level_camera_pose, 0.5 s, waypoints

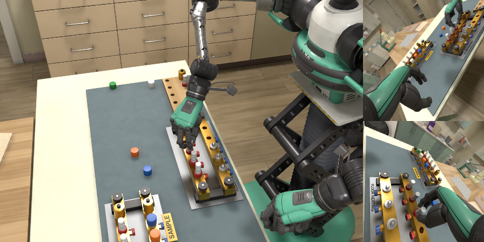R 22 848 898, 1 100 -5, -53 -4 -84, 15, tips 15 30 125, 24 59 126, 6 61 125, -10 42 56, -22 41 51. L 231 775 550, 0 100 1, 98 0 -20, 42, tips 15 -18 124, 24 -75 126, 6 -75 125, -9 -40 66, -21 -39 60. Base. Camera 945, 0 65 76, 100 0 0
R505712475501600495447496416015t500500500i500500500m500500500r500500500l500500500 L558694387500600501598500480042t500500500i500500500m500500500r500500500l500500500 B500500500

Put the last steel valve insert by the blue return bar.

R506700486501600496457497410039t500490500i499515499m500513500r500499507l501498507 L558694388500600501598500480041i499501500
